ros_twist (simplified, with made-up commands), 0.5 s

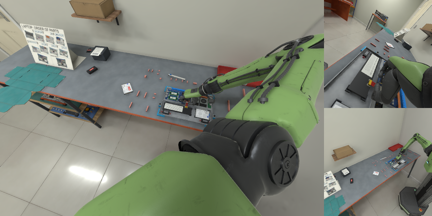R 363 -391 38, 1 4 -100, 75 66 3, 11, tips 18 29 106, 17 66 108, 6 43 74, -10 40 66. Base. Camera 107 -36 652, 44 -27 -86, -53 -85 0

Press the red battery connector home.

twist: {linear: {x: 0.000, y: -0.001, z: -0.002}, angular: {x: 0.00, y: 0.00, z: 0.00}}
gripper: {position: 0.011}
thumb: {thumb_x: 0.002, thumb_y: 0.002, thumb_z: 0.002}
index: {index_x: 0.000, index_y: 0.002, index_z: 0.002}
middle: {middle_x: 0.000, middle_y: 0.000, middle_z: 0.000}
ring: {ring_x: 0.000, ring_y: 0.000, ring_z: 0.000}
cmd_vel: {linear: {x: 0.000, y: 0.000}, angular: {z: 0.000}}
